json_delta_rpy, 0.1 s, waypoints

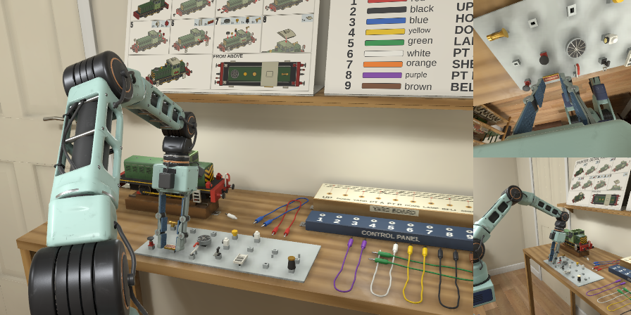R 520 170 840, -31 1 -95, -1 -100 0, 37. Base. Camera -379 -390 1376, 88 37 -31, 37 -93 -5

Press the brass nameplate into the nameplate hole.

{"arm": {"position": {"x": 0.6, "y": -0.4, "z": 16.7}, "grip": 0.20}, "base": {"forward": 0.3, "left": 0.0, "turn_left": 0.0}}
